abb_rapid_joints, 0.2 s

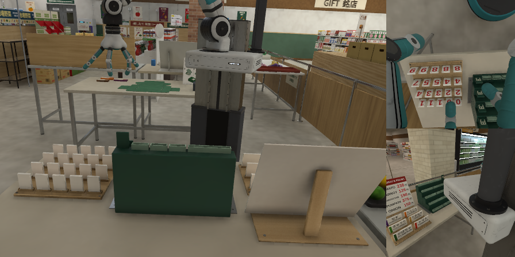R joints 42 21 112 0 47 -95, 423 -322 343, 0 0 -100, 59 81 0, 106, tips 0 -66 147, 113 -36 129, 34 47 147, -34 47 147, -113 -36 129. Torso joints 873. Base. Camera 1442 422 531, -88 -33 -34, -36 93 4
MoveAbsJ [41.6,21.3,112.1,-0.2,46.7,-95.2], vmax, fine, tool0;
g_MoveTo 105.8;
Set_thumb [0.0,-66.0,147.0];
Set_index [112.8,-36.3,129.3];
Set_middle [34.3,47.2,147.0];
Set_ring [-34.3,47.2,147.0];
Set_little [-112.8,-36.3,129.3];
Set_torso [872.7];
Set_base [0.0,0.0,0.0];

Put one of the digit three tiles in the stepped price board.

MoveAbsJ [41.0,22.8,110.3,-0.2,47.0,-86.1], vmax, fine, tool0;
g_MoveTo 87.9;
Set_thumb [0.0,-57.5,147.0];
Set_index [112.4,-36.7,128.6];
Set_middle [27.3,37.7,147.0];
Set_ring [-27.3,37.7,147.0];
Set_little [-112.4,-36.7,128.6];
